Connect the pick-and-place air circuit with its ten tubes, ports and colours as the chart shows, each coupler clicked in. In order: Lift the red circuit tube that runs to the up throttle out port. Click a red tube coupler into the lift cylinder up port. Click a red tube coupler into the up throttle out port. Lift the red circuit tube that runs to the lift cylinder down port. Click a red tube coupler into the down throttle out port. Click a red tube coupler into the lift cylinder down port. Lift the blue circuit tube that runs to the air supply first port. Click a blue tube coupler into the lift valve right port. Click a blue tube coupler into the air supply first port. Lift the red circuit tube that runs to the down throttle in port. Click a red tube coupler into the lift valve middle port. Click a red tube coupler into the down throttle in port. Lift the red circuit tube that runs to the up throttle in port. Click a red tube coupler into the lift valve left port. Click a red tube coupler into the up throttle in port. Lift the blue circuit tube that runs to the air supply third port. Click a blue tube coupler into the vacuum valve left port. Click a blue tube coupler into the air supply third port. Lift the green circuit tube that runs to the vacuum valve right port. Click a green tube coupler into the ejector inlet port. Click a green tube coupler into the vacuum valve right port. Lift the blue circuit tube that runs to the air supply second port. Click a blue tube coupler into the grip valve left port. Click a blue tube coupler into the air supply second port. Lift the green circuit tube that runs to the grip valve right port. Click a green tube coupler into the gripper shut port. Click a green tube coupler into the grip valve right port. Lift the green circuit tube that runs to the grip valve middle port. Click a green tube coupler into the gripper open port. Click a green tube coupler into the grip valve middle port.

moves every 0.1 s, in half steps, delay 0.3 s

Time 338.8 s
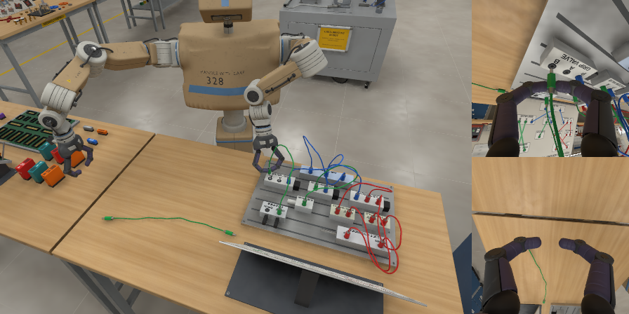C543 R354680434501600499531500595026t500478630i500521631e372599486 L523696439512588454597499524007t500514629i500490630e553598468

R505498503
L503498504
R504496505
hold
hold
hold
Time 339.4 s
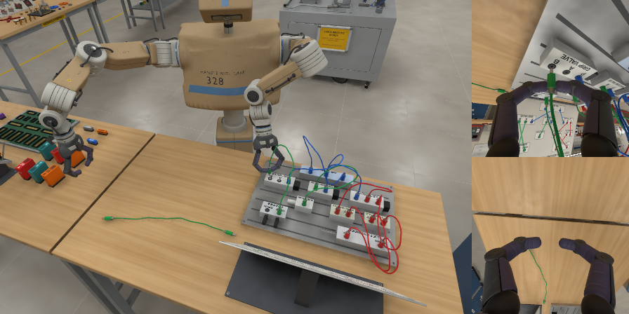C543 R354680434500600499531501595026t500478630i500521631e372599486 L523696440512588454597499524007t500514629i500490630e553598468

L505504498496500503500
L507512495494500504500
L506512496
L504508497497500501500
L503506499t500485490i500525480
L502506501
